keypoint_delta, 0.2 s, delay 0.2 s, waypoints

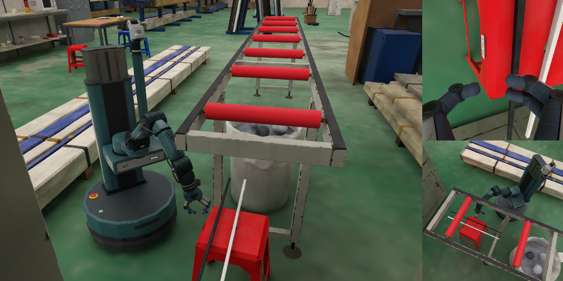R -49 835 978, 28 95 -9, 93 -30 -21, 28, tips 0 -21 108, 10 21 109, -10 21 109. Camera 1320, 0 45 89, 100 0 0

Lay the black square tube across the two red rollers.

R578534525481500491475510492t500500500i500500500m500500500
